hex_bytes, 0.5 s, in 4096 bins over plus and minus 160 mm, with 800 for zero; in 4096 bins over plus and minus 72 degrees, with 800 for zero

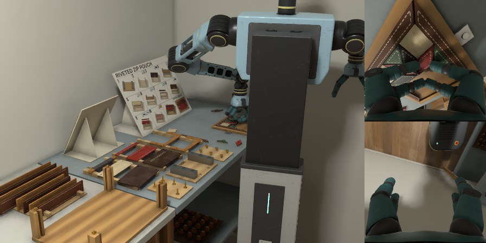R 695 544 1753, 0 100 0, -96 0 27, 112, tips 19 -66 131, 19 66 131, -19 66 131, -19 -66 131. L 266 730 1909, 2 100 -9, 97 0 24, 14, tips 19 14 108, 19 -16 108, -19 -7 108, -19 6 108. Base. Camera 739, 0 35 94, 100 0 0

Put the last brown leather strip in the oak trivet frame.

80080080080080080000080080080080080080080080080080080080075B7536EE80B7D4847C7A8008458018007D68018007598148008AF814800800800
